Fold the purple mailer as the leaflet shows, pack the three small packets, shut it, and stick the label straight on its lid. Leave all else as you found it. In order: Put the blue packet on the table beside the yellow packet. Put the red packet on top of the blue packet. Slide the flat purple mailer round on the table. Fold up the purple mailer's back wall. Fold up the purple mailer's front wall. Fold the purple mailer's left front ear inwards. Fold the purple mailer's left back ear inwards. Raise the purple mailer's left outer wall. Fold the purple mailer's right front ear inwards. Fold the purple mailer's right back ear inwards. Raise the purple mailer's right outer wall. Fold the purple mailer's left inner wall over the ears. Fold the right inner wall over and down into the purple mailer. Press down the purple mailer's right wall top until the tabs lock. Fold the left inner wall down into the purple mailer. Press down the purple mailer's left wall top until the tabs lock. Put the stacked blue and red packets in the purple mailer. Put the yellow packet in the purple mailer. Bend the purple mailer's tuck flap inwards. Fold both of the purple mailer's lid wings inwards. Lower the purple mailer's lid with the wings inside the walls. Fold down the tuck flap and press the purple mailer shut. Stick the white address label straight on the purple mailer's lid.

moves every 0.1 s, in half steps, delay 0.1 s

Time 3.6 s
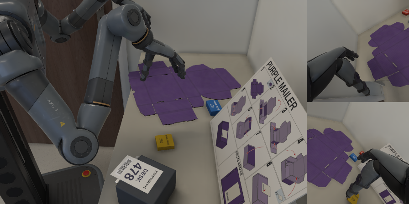C536 R505606428501600500595499531096t517487622i529606624m506607625r482607621e448622364 L479606535500600501405500469096t517513622i529394623m506393625r482393621e386613545

hold
R500494500 L500494500
R500480500e503482501 L500480500e500482500
R500464500e500464500 L500464500e500464500
R498456501e500456500 L500456500e500456500
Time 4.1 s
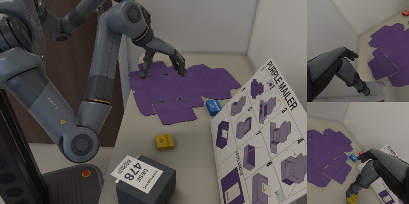C536 R505603428501600500595499531096t517487622i529606624m506607625r482607621e449620365 L479603535500600501405500469096t517513622i529394623m506393625r482393621e386612545

R497460499e497460499 L498460501e497460499
R500472500e495468498 L500472500e496468499
hold
L500500500
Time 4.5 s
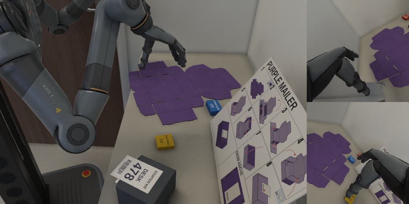C536 R505595428501600500595499531096t517487622i529606624m506607625r482607621e448611364 L479595535500600501405500469096t517513622i529394623m506393625r482393621e386603545

hold
hold
hold
R532522508500504500500t500503501i500497501m500497500r500497500 L500522470501506497500
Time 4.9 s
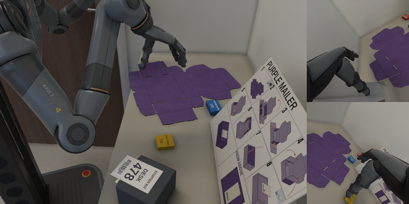C536 R505596428501600500595499531096t517487622i529606623m506607625r482607621e448611364 L479595535500600501405500469096t517513622i529394623m506393625r482393621e386603545

R565546518500508500500t500508502i499492501m500491500r501491500 L503544442502514493500
R579556522500510500500t500511502i499489501m500488500r501488500 L506554430501516491500
R578556524500508500500t500508501i499494500m500489500r501489500 L504554431500516494500
R577554522500508500500t500504500i500496500m500495500r500495500 L502552432500516494500
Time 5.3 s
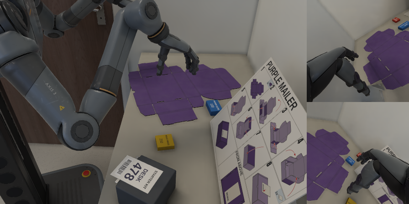C536 R518605431500600500597500526084t517496624i528596625m506597625r483596621e450611366 L479605523505600502403505478096t517513622i529394623m506393625r482393621e382606542

R575554523502510499500t500503500i500496500m500497500r500497500 L502548438499514492500
R577554522501510497500t500503500 L502530461
R577556522499508498500i500499500 L502510487499504498500
R577556522499510498500t500509501i500495501m500496500 L502500499500502500500
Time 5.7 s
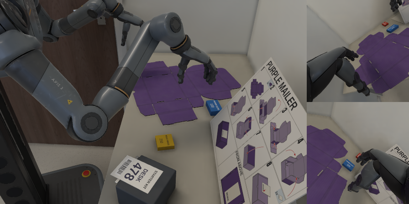C536 R535617436500600500598500519076t517500624i528592625m506593625r483592621e455609371 L480613512509600501401509486096t517513622i529394623m506393625r482393621e377609538

R578556524501510497500t500499500i500499500m500499500
R575554523502508499500t500505500i500496500m500498500 L498500501
R572550520502508499500t500497499i500502499m500502500
R544530512499506498500
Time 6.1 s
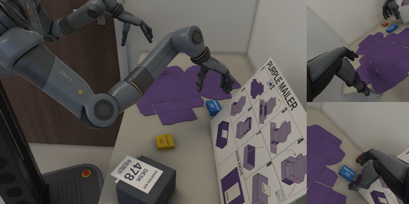C536 R552629441499600500599501513069t517504624i527589625m506591625r483592621e461606379 L480613512509600501401509487096t517513622i529394623m506393625r482393621e377609538

R514510504
hold
hold
R502530499t500503500i500496500m500497500r500497500
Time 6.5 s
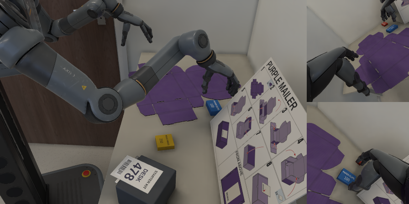C536 R556632442500600500599500511074t517502624i528591624m506592625r483592621e463604383 L480613512509600501401509487096t517513622i529394623m506393625r482393621e377609538

R506562498t500505500i499494500m500495500r500495500
R505572496502498499500t500505500m500495500
R503566497t500502500m500499500r500497500e492506496
R501558497t500506500i500496500m500498500r500498500e494504500
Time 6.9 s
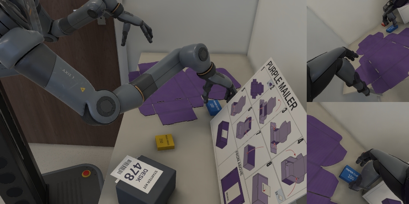C536 R557644442500600500599500512064t517506624i527586624m506588625r484588621e461606383 L480613512509600501401509487096t517513622i529394623m506393625r482393621e377609538

R501544497t500501500i500499500m500499500e495506504
R498526501500500500500i500501500m500498500
hold
hold
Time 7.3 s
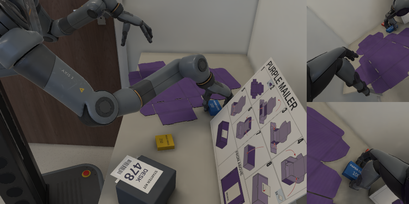C536 R557651441501600500599499512061t517508624i527585624m506587624r484586621e460607383 L480613512509600501401509487096t517513622i529394623m506393625r482393621e377609538

Rt500502500i500496500m500497500r500497500
Rt500505500i499494500m500495500r500495500
hold
Ri500495500m500495500r500495500
R500506500t500505500i500495500m500495500r500495500
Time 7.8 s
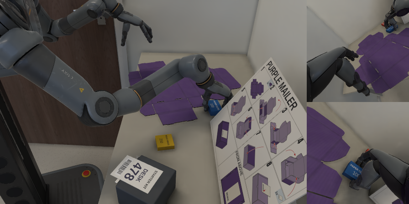C536 R557651442501600500599499512056t517510624i527581624m506584624r484582621e460607383 L480613512509600501401509487096t517513622i529394623m506393625r482393621e377609538

Rr500495500
Rt500505500i500495500m500496500r500495500
Ri500495500m500496500r500495500
Rt500505500m500496500r500495500
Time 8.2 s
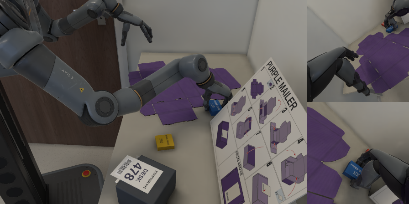C536 R557651442500600500599499512050t517512624i526578624m506579624r485576621e460607383 L480613512509600501401509487096t517513622i529394623m506393625r482393621e377609538

Rt500505500i500495500m500496500r500495500
Rt500505500m500496500r500495500
Rt500501500i500495500m500496501r500500499
Ri500495500m500496501r500501500
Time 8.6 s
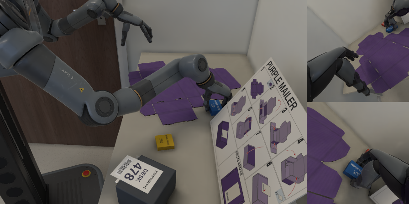C536 R557651442500600500599500512044t517514624i526575625m506574624r485571621e460607383 L480613512509600501401509487096t517513622i529394623m506393625r482393621e377609538

Rm500501500
Rt500505500i500499500m500499500
Rt501509499i500498499r500499500
Rt501513498i500496499m500497499r500498499
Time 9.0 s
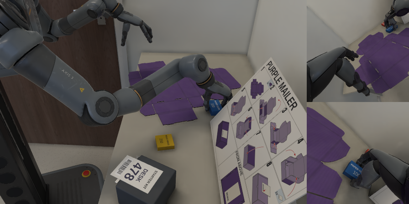C536 R557651442501600500599499512043t516513624i526573625m506573625r485573621e460607383 L480613512509600501401509487096t517513622i529394623m506393625r482393621e377609538

Ri500495499m500496499
Rt501512499i500494499m500495499
Rr500499500
hold
hold
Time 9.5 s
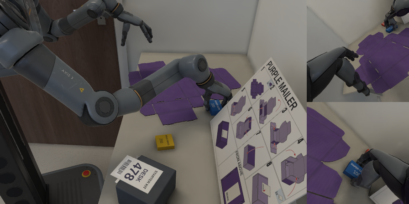C536 R557651442501600500599499512041t517516624i526573624m506572624r485572621e460607383 L480613512509600501401509487096t517513622i529394623m506393625r482393621e377609538

R495468498498502501500
R486434490498506501500
R465430472500506500500
R437454452500506500500
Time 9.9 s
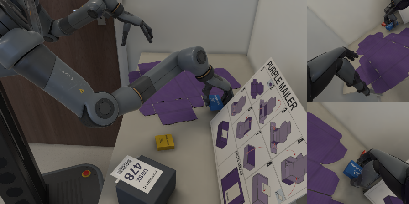C536 R555643440500600500600500510041t517515624i526573624m506572625r485572621e460607382 L480613512509600501401509487096t517513622i529394623m506393625r482393621e377609538

R422474440500506500500
R419486437500506500500
R422492432499506503500e438518435
R431494422499506503500
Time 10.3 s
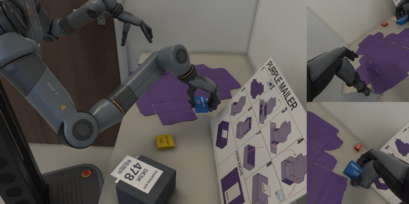C536 R538638427501600500600499505041t517515624i526573624m506572625r485572621e448613370 L480613512509600501401509487096t517513622i529394623m506393625r482393621e377609538

R451498411499506503500
R469502403500508500500
R479504401500506500500
R484506402499506503500
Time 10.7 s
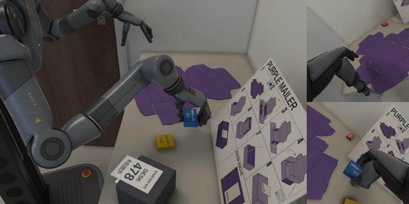C536 R528638407501600501600499499041t517515624i526573624m506572625r485572621e435614356 L480613512509600501401509487096t517513622i529394623m506393625r482393621e377609538

R485504408498506501500
R487504412500506500500
R487510418500508500500e460484463
R488518428498508501500
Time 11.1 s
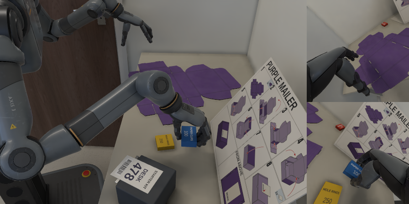C536 R525639387500600501600500495041t517515624i526573624m506572625r485572621e424612346 L480613512509600501401509487096t517513622i529394623m506393625r482393621e377609538

R493532449498506501500
R496546470500506500500
R497550486500506500500
R499546496500506500500
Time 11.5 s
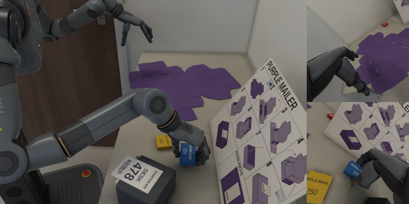C536 R523647377500600500599500490041t517515624i526573624m506572625r485572621e417610342 L480613512509600501401509487096t517513622i529394623m506393625r482393621e377609538

R500526500
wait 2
Rt500509499i500495499m500497499
Rt500503500i500498500m500499500
Rt500499500i500501500m500501500r500501500
Rt500499500i500502500r500502500
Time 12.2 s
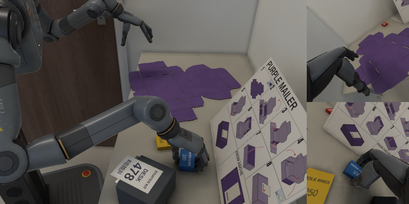C536 R523652377500600500599500488042t516515624i526573624m506572625r485572621e415612344 L480613512509600501401509487096t517513622i529394623m506393625r482393621e377609538

Rt500499500i500502500m500502500r500503500
Rt500498500i500503500m500503500r500503500
R500502500t500495500i501507500m500508500r499507500
Rt500493500i501511500m500513500r499509500
Rt500496500i501511500m500513500r499508500
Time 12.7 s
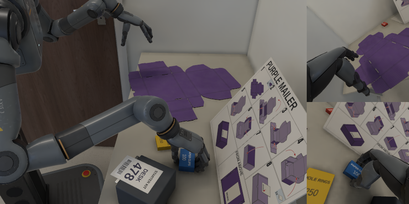C536 R523652377500600500599500488048t516512624i526577624m506576624r485576621e415612344 L480613512509600501401509487096t517513622i529394623m506393625r482393621e377609538

Rt500499500i501508500m500510500
R500494500t500499500m500508500r500504500
R501454504t500494499i501505500m500512499r499508500
R503416514t500488500i501510501m500512500r499513500
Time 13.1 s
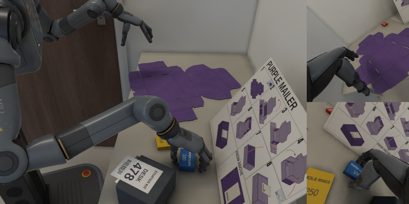C536 R523651377500600500599500488064t516508624i527588624m506589624r484585621e415612344 L480613512509600501401509487096t517513622i529394623m506393625r482393621e377609538

R505420547t501487500i501511500r499512500
R508446580m500503501r499509500
R513470601498500501500
R513486607496498501500
